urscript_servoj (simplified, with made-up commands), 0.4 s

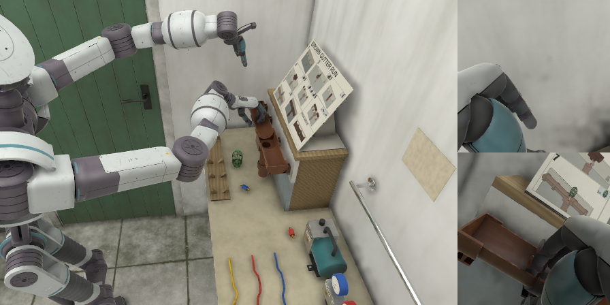R joints 87 -1 -82 58 16 -78 84, 925 146 248, 31 -10 -94, 89 -32 33, 21, tips 21 38 153, 34 79 155, 9 79 153. L joints 107 33 -82 68 49 -92 107, 945 306 479, 31 -11 -95, -34 -94 0, 19, tips 22 -31 153, 22 -85 155, 8 -54 93. Torso joints 539. Base. Camera 239 -914 1161, 35 66 -66, 89 -45 2
right: servoj([1.5190, -0.0145, -1.4247, 1.0114, 0.2793, -1.3669, 1.4727])
right: rq_move(211)
right: set_thumb([0.021, 0.038, 0.153])
right: set_index([0.034, 0.079, 0.155])
right: set_middle([0.009, 0.079, 0.153])
left: servoj([1.8677, 0.5806, -1.4358, 1.1790, 0.8489, -1.6077, 1.8593])
left: rq_move(215)
left: set_thumb([0.022, -0.031, 0.153])
left: set_index([0.022, -0.085, 0.155])
left: set_middle([0.008, -0.054, 0.093])
set_torso([0.539])
set_base([0.000, 0.000, 0.0000])

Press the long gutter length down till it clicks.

right: servoj([1.5311, 0.0019, -1.4021, 1.0426, 0.3067, -1.3967, 1.4467])
right: rq_move(192)
right: set_thumb([0.021, 0.032, 0.153])
right: set_index([0.033, 0.084, 0.154])
right: set_middle([0.009, 0.084, 0.156])
left: servoj([1.8832, 0.5804, -1.4310, 1.1798, 0.8487, -1.6133, 1.8556])
left: set_index([0.022, -0.086, 0.155])
set_torso([0.535])
set_base([0.000, 0.000, 0.0001])
